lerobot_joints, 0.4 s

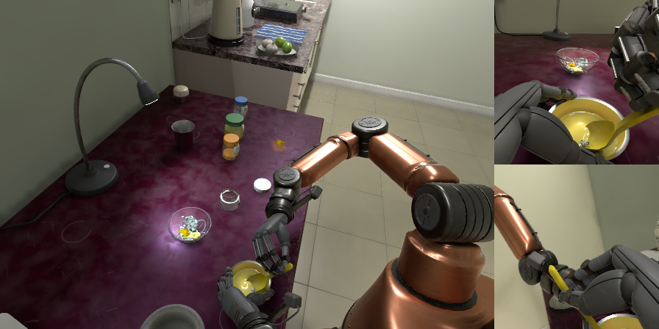R joints 92 78 76 127 -8 33 -36, 352 -129 128, -24 92 -30, 88 33 34, 0, tips 12 32 104, 18 45 106, 4 44 106, -11 43 102. L joints -5 57 10 115 -66 -32 66, 407 -147 33, -38 -72 -57, -88 47 0, 81, tips 14 10 103, 20 -91 104, 4 -84 106, -10 -81 102. Torso joints 7. Camera 480 164 634, -10 -76 -65, -99 7 8
{"right_j1.pos": 91.9, "right_j2.pos": 77.8, "right_j3.pos": 75.8, "right_j4.pos": 127.5, "right_j5.pos": -8.4, "right_j6.pos": 32.8, "right_j7.pos": -36.3, "right_grip.pos": 0, "right_thumb_x.pos": 12.2, "right_thumb_y.pos": 32.2, "right_thumb_z.pos": 104.4, "right_index_x.pos": 18.3, "right_index_y.pos": 45.2, "right_index_z.pos": 105.7, "right_middle_x.pos": 3.9, "right_middle_y.pos": 44.4, "right_middle_z.pos": 105.8, "right_ring_x.pos": -11.2, "right_ring_y.pos": 42.8, "right_ring_z.pos": 102.1, "left_j1.pos": -4.6, "left_j2.pos": 57.4, "left_j3.pos": 10.2, "left_j4.pos": 114.7, "left_j5.pos": -66.0, "left_j6.pos": -32.0, "left_j7.pos": 65.8, "left_grip.pos": 100, "left_thumb_x.pos": 13.7, "left_thumb_y.pos": 10.1, "left_thumb_z.pos": 103.0, "left_index_x.pos": 19.7, "left_index_y.pos": -90.7, "left_index_z.pos": 103.7, "left_middle_x.pos": 4.1, "left_middle_y.pos": -84.5, "left_middle_z.pos": 106.2, "left_ring_x.pos": -10.4, "left_ring_y.pos": -81.5, "left_ring_z.pos": 102.2, "t1.pos": 7.1}

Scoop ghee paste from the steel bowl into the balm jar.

{"right_j1.pos": 93.3, "right_j2.pos": 87.3, "right_j3.pos": 76.2, "right_j4.pos": 122.1, "right_j5.pos": -11.9, "right_j6.pos": 45.8, "right_j7.pos": -47.3, "right_grip.pos": 0, "right_thumb_x.pos": 10.4, "right_thumb_y.pos": 60.0, "right_thumb_z.pos": 90.2, "right_index_x.pos": 15.6, "right_index_y.pos": 25.2, "right_index_z.pos": 95.6, "right_middle_x.pos": 4.1, "right_middle_y.pos": 38.4, "right_middle_z.pos": 103.1, "right_ring_x.pos": -10.1, "right_ring_y.pos": 38.0, "right_ring_z.pos": 99.8, "left_j1.pos": -4.6, "left_j2.pos": 57.5, "left_j3.pos": 10.2, "left_j4.pos": 114.5, "left_j5.pos": -66.2, "left_j6.pos": -31.6, "left_j7.pos": 66.1, "left_grip.pos": 87, "left_thumb_x.pos": 12.8, "left_thumb_y.pos": 0.9, "left_thumb_z.pos": 104.7, "left_index_x.pos": 17.2, "left_index_y.pos": -75.9, "left_index_z.pos": 107.6, "left_middle_x.pos": 5.0, "left_middle_y.pos": -80.0, "left_middle_z.pos": 106.0, "left_ring_x.pos": -10.1, "left_ring_y.pos": -81.8, "left_ring_z.pos": 103.0, "t1.pos": 7.0}
